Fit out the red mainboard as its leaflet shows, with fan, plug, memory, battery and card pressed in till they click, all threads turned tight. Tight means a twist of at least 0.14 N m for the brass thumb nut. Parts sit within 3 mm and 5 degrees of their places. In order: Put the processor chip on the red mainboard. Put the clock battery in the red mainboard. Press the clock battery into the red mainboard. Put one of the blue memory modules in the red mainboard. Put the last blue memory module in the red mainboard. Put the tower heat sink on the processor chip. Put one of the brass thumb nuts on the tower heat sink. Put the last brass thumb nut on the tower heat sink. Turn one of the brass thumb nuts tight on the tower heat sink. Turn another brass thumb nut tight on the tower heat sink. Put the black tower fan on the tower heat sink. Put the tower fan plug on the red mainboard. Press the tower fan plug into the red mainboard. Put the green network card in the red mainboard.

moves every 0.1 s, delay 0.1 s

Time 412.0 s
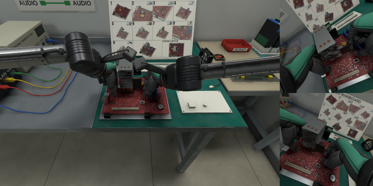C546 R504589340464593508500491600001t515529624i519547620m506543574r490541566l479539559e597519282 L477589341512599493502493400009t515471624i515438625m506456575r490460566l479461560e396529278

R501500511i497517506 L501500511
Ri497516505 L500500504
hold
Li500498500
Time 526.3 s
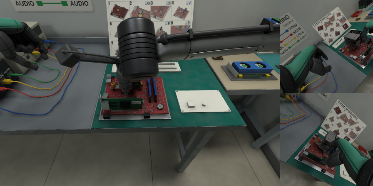C546 R491568322491599508495491600014t516533623i523563625m507562625r490542558l478541553e582519291 L432553331521597512470518406013t515473624i515433625m506457574r490460566l479461560e371539234

R547475506500494504500l500500503
R555486509501491505500r500500502l500500502e560513457
R559493511501490506500r500500502l500500502e558518449
R559495512502490506500r500500502e550520445
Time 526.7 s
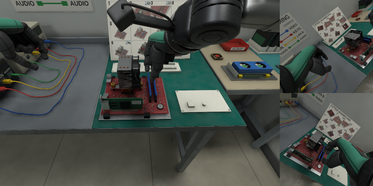C546 R510557325486599508487490599018t515530624i524563625m507564625r490541563l478540558e603521277 L431553330522597512470518406013t515473624i515433625m506457574r490460566l479461560e371539234

R554496511502491506500r500500502e537518449
R546496510501492505500e527512456
R534498507501494504500
R522498505501496502500
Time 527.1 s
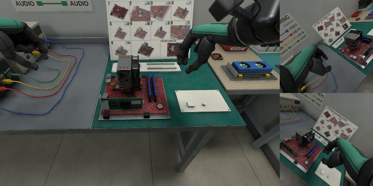C546 R532555329476597508475485596018t515530624i524563625m507564625r490541565l478539559e620528256 L431553330521597512470518406013t515473624i515433625m506457574r490460566l479461560e371539234

R510500502
R503500501
hold
hold
